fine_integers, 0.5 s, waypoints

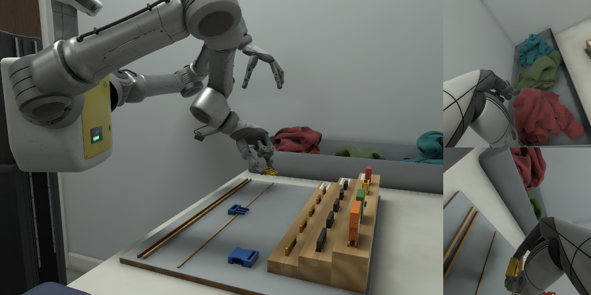R 580 -1 78, 47 -36 -81, 66 75 5, 16, tips 15 26 134, 17 70 135, 7 47 71, -11 44 63. L 590 326 294, 0 0 -100, -100 0 0, 104, tips 9 10 133, 25 -112 135, 6 -113 135, -11 -113 131. Base. Camera 490 -987 329, -3 98 -19, 100 3 0
58037,-65,7817,9018,23563,-2331,1643,1452,2582,13391,1711,7005,13513,687,4683,7144,-1090,4433,6321,59048,32570,29401,22201,-22206,-1,10370,877,991,13309,2489,-11246,13485,647,-11256,13531,-1137,-11329,13127,0,0,0

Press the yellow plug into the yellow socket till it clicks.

63317,-5127,12774,19566,21739,-2194,196,1654,4396,12887,1889,5299,12920,687,4838,6766,-1092,4641,5992,59135,32554,29354,22202,-22207,-23,10370,877,990,13309,2492,-11246,13485,647,-11256,13531,-1140,-11329,13127,-1,1,-2
